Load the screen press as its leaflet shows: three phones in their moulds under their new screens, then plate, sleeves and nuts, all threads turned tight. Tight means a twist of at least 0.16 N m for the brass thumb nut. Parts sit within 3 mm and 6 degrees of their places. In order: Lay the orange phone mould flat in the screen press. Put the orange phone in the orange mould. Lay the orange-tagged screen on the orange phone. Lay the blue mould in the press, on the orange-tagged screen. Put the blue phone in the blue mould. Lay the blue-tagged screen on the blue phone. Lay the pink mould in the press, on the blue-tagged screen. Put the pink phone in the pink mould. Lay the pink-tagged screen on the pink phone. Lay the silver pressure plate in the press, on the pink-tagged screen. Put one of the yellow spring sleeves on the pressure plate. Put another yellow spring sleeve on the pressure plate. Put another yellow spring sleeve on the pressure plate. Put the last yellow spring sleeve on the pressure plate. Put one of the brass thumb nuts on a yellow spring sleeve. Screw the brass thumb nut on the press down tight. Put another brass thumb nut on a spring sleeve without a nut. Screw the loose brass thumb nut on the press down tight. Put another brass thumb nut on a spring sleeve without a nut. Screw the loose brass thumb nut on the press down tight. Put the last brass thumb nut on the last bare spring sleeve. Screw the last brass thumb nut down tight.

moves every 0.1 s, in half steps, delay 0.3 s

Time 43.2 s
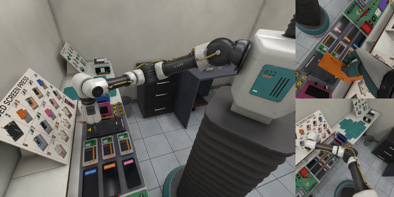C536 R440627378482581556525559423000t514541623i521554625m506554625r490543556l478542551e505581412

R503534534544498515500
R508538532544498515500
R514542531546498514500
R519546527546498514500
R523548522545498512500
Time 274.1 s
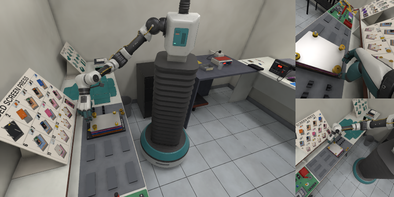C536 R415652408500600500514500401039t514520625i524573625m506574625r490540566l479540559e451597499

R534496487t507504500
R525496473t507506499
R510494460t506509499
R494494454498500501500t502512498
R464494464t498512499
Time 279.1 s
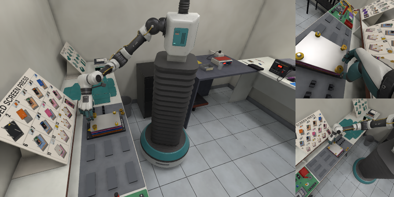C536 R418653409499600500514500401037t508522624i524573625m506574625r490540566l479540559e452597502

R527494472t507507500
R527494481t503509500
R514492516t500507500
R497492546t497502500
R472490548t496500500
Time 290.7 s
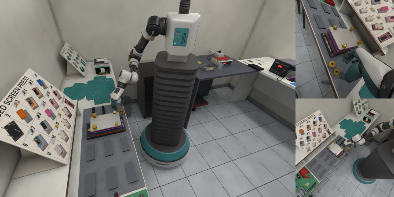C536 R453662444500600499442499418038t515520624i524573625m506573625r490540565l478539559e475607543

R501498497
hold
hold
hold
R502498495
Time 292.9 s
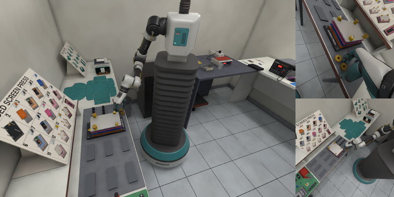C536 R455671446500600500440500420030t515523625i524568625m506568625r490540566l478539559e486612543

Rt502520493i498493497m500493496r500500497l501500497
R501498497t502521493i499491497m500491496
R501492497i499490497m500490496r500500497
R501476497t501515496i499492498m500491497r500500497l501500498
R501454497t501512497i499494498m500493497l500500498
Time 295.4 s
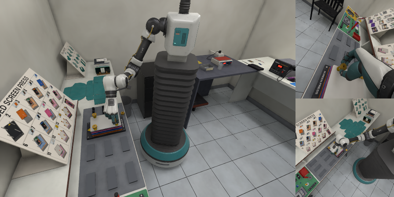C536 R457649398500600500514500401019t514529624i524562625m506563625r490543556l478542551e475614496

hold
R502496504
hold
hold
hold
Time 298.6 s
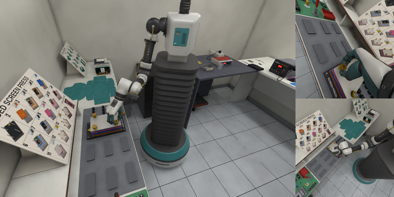C536 R456652398500600500439499420020t515528624i524563625m505564625r490543556l478542551e496621492

Ri500507500m501506500r500499503l500499504
Rt500499500i500502500r500498506l500499503
Rl501499506
Rr500500503
R502496499500492500500r500500502
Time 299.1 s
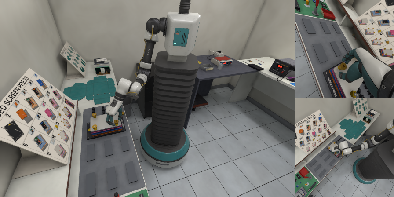C536 R456652398499600500440500420038t514520624i524574625m506573625r490542560l478540554e496621492

R504494500500480500500r500500502
R504494500500456500500
R503494501500428500500
R501494502500408500500r500500501
R501494502500404500500
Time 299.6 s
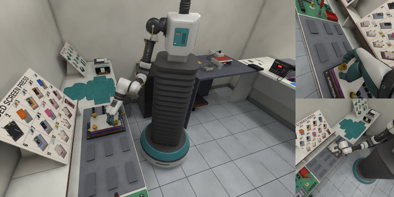C536 R457652398500600500447500415038t514520624i524573625m506574625r490541565l479539559e495621492

R501494502499426498500
R502494499499460498500
hold
hold
hold
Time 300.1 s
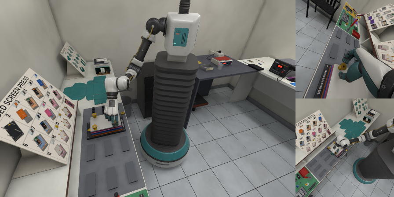C536 R456652398500600500511500401038t514520624i524573625m506574625r490540566l479539559e478615497

R478498486500500500500
R461500472
R474500468
R506500480
R528498498
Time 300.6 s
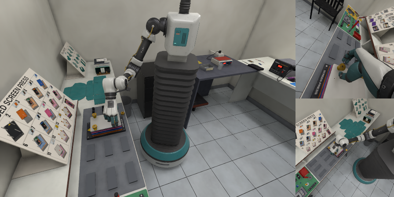C536 R454652396500600500514500401038t514520624i524573625m506574625r490540566l479539559e476614495

R532496512
R534498511t502500500
R535498504t506501500
R532496488t508503500
R526496475t508506500
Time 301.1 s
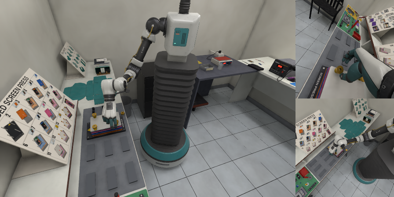C536 R455652394500600500514500401040t510519624i524573625m506574625r490540566l479539559e477614491

R512494459t507509499
R494494454t502512499
R464494466t498513499
R442496489t495509499
R457498522t496502500
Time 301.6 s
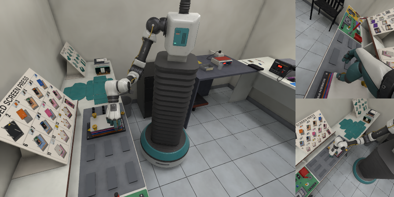C536 R460652390500600500514500401043t522515625i524573625m506574625r490540566l479539559e482615488

R492500545t496497500
R522500547t498495501
R530496532t499495501
R535496513t503494501
R538498500t506496501
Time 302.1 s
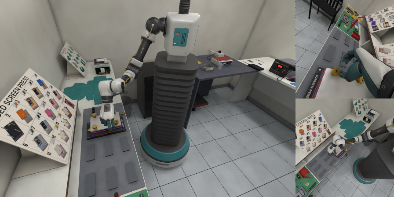C536 R453652391500600500514500401032t514526623i524573625m506574625r490540566l479539559e476613487

R533498485t508500500
R525498473t508504500
R511496462t506508499
R495494456t502511499
R464492466t498512499
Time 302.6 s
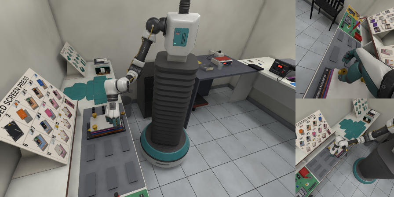C536 R459652393500600500514500401046t515512625i524573625m506574625r490540566l479539559e480615491

R442494485t495510499
R456500518t493505500
R490502544t493500500
R519498546t496497500
R530496530t499494501
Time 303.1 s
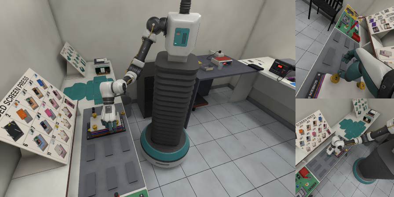C536 R453652387500600500513500401034t519525624i524573625m506574625r490540566l479539559e479612483

R535496513t502492501
R538498500t506494501
R534496487t508499501
R525498473t508503500
R510496460t506507500
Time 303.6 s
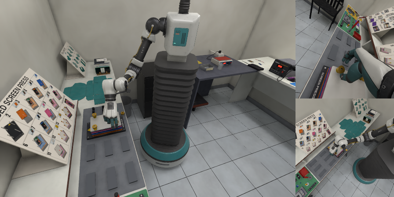C536 R456652395500600500514500401041t509517624i524573625m506574625r490540566l479539559e478615492

R494494454t503510500
R464492464t499512499
R442494485t495512499
R454498519
R490502544t493500500
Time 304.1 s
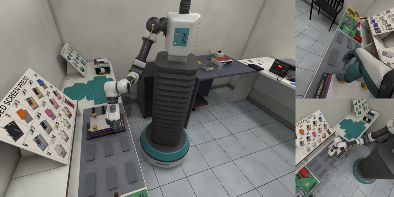C536 R460652388501600500513500401042t524516625i524573625m506574625r490540566l479539559e482615486

R518498544t496497500
R530496530t498494501
R537496514t502492501
R538498500t505494501
R533498485t507499500
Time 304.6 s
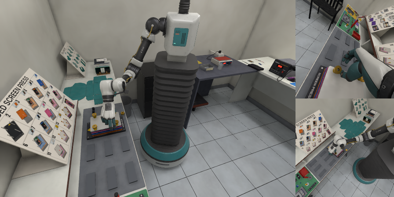C536 R453653393500600500514500401032t511526623i524573625m506574625r490540566l479539559e476613490

R522498472t508503500
R510496460t507507500
R494494454t504510500
R465492463t499513499
R444494484t495512499
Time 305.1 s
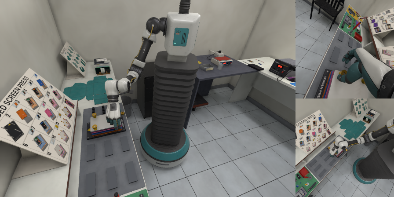C536 R460653392500600500514500401047t517511625i524573625m506574625r490540566l479539559e481616490

R454498519
R487502543t492500500
R518498544t496497500
R532496531t497494501
R537496514t502492501
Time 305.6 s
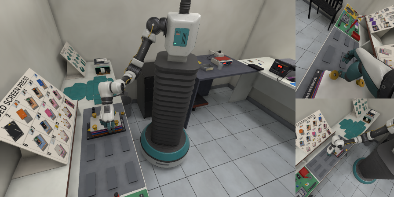C536 R452653389500600500514500401033t518525624i524573625m506574625r490540566l479539559e477612485

R538498500t506494501
R531496486t508499501
R526498475t508503501
R527494472t506507500
R528492480t503510499
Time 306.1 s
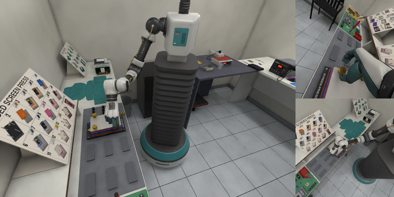C536 R458653395500600500514500401044t511514624i524573625m506574625r490540566l479539559e479615492

R517490512t500509499
R497490546t498503500
R470492549t497500500
R457492531
R467494509
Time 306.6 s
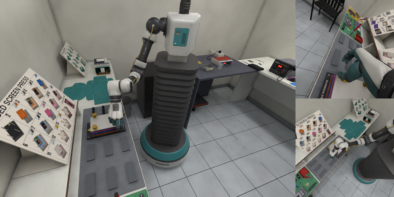C536 R463652393500600500514500401037t518521624i524573625m506574625r490540566l479539559e484617489

R487496501t499499500
hold
hold
hold
R500504500t500512500i500489500m500489500
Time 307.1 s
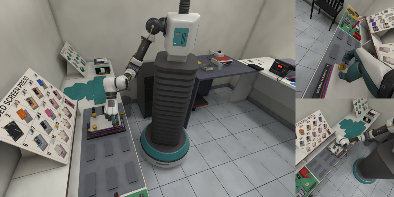C536 R456651398500600500514500401038t515521624i524573625m506574625r490540566l479539559e476615497

R500512500
Rt500512500i500489500m500488500
R503504501t500503499i500499500m500499500
Rt502517494i499494498m499494497r500500498l500501498
R503502501500504500500t504531486i497487495m499487493r500500497l500500497
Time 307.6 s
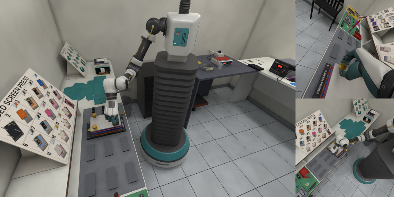C536 R456653398500600500514500401021t515529625i524565625m506565625r490540566l479539559e476615496

R503500501500522500500t505535483i497483493m499484492
R502498499500544500500r500500497l501500497
R502498499500558500500t504534484i497481493m500483492r500500497
R502498499500562500500l501501498
R502498499501562502500r500500497l500500498
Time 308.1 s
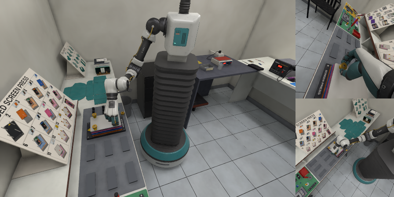C536 R456653398500600500505500400017t516532623i524564625m505564624r490540563l479539557e477615497

R502498499501558502500
R502498499501538502500r499500497l500500498
R501498502500516500500
hold
Rr500501499l500501499
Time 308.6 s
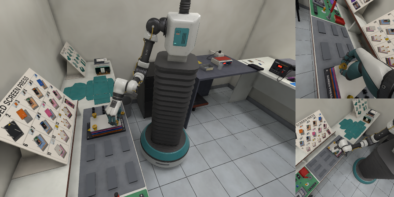C536 R457653398500600500456500410017t515532624i524563625m506564624r491540559l479539553e490620495

hold
R500498500501514502500
R502498499501540502500m499483493r500501499l500501499
R503498501501548502500
R501498502500530500500
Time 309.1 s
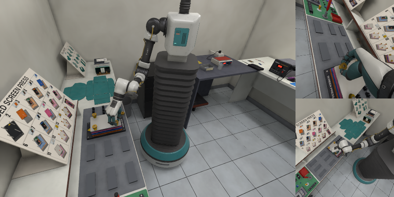C536 R457653398500600500453500412017t515532624i524563625m506564624r490541557l479541552e492620495

Rm500482492r500502499
hold
R499498503
R501498502501506502500
R501498502503528501500
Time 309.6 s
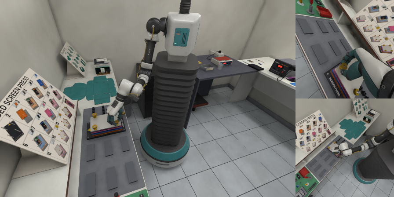C536 R457653398500600499433500426016t512532623i524563625m507564625r490543556l478541551e498621491

R501498502502548499500
R501498502500540500500t509534484
hold
Rt512533485m497482492
hold
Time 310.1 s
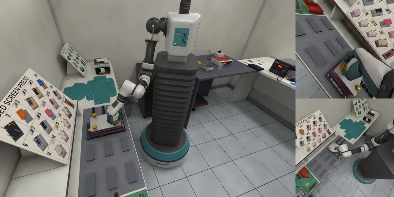C536 R457653398500600500419500441016t510532623i524563625m508564625r490543556l478541551e501621488

Rt513532485i497483493
R501498502502498499500t507517495i498491497m500492497
R503498501502492499500t499500500i500499500m501501500
R503498501500484500500t499498500i500502500m501503500
R503498501500474500500t499497499i500504500m501505500
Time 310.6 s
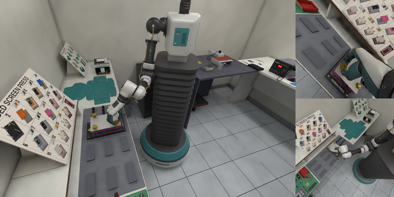C536 R457653398500600500417499444016t511532623i524563625m506563625r490543556l478541551e503620487

R503498501500456500500t501489500i500510500m501510500r500499502l500499501
R503498501500432500500t503489500i499511500m500509500r500496504l501498505
R500496500500416500500t504493501i499506500m499504500r500499505l500499504
R501496502500408500500i499500500r500499503l500499503
R500494500498408501500i500498500r499501504l500499504
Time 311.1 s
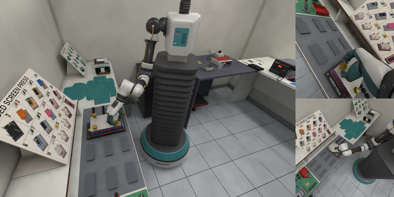C536 R457654398500600500433500426032t511524623i524571625m508571625r490543557l478541551e500621490

R503496501497408499500l501499504
R502496499499428498500r500501503l501500504
R502494499499460498500t501500500r500500502
hold
Rr500499501
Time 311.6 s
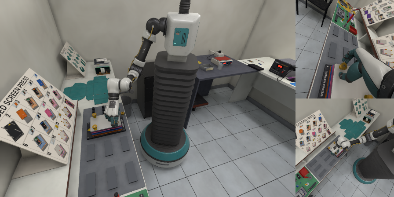C536 R456654398499600500503500400038t514520624i524573625m507573625r490541563l479539558e481617497

Rr500499501
Rt500505500i500494500m500495500r500499501
Rt500512500i500488500m500489500
Ri500488500m500489500
Rt500510500i500495500m500493500
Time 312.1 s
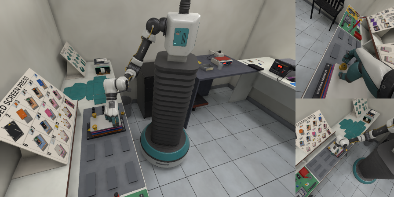C536 R456653398500600500514500401038t515520624i524573625m507573625r490541565l479539560e476615497

Rt500499500m499499500
Rt501513496i498492497m499493497r500500499l500500499
Rt503527489i497485495m499487494r500500497l500500497
Rt505537482i497480492m499482491l501500497
Rt505535483r500500497
Rt505535484i497479492m499482492r500500497l501501498
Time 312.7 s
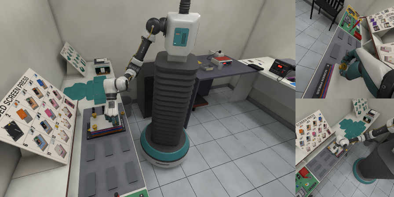C536 R456653398500600500514500401019t515530624i524564625m506564625r490540565l479539559e476615497

R502496499500504500500l500500498
R502496499500518500500r500500497l500500498
R502496499500536500500t504534484r500501497l500500498
R502496499501546502500t504532485i495482493m502485493l500501498
R500496500501546502500t506531486i495483493m502486493r500501497l500501498
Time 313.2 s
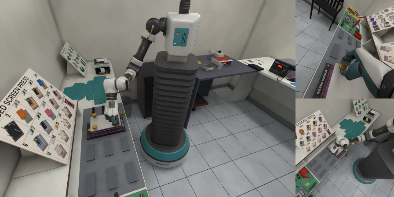C536 R456653398500600500512500401015t515532624i525562625m504562624r490540561l479540555e476615497

R500496500501530502500t508529487i495485494m501486493l500501498
Rt509528489m499485494r500501498l500501498
R498498501500504500500t511527489i496485495
Rt511528489m500486494r500502499l500501499
Ri498484494
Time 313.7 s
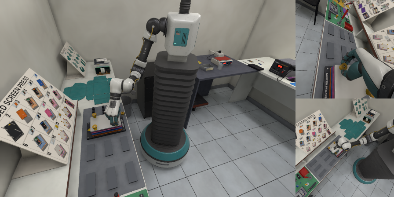C536 R457653398500600500482500402016t510531623i524562625m506563625r490541557l478541552e484618497

hold
R501498502501504502500t510527490i497484494m499488495
R503496501501512502500t510526490
R503496503500514500500i496485494
Rt511526490
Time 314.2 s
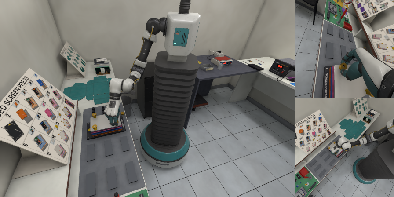C536 R456653398500600500481500402016t512531624i525562625m507562625r490543556l478542551e484618497

hold
Rt512528489i497484494m499487494
hold
Rt509522492i498487496m499490496
R503498501500496500500t503508498i499495499m500496499
